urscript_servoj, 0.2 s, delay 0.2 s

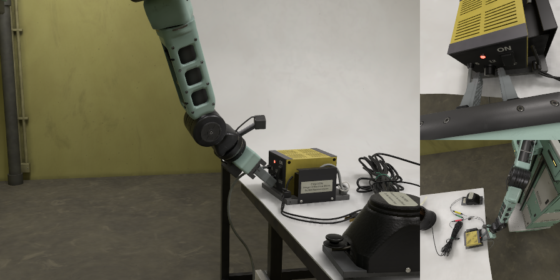R joints -70 95 -11 60 -114 28 -8, 625 457 40, 70 34 -63, 27 -94 -20, 29. Torso joints 914. Camera 310 -591 326, 17 97 -18, 99 -17 0
servoj([-1.2226, 1.6514, -0.1962, 1.0515, -1.9921, 0.4826, -0.1341])
rq_move(188)
set_torso([0.914])

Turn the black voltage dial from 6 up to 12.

servoj([-1.2219, 1.6533, -0.1960, 1.0479, -1.9882, 0.4812, -0.1387])
rq_move(255)
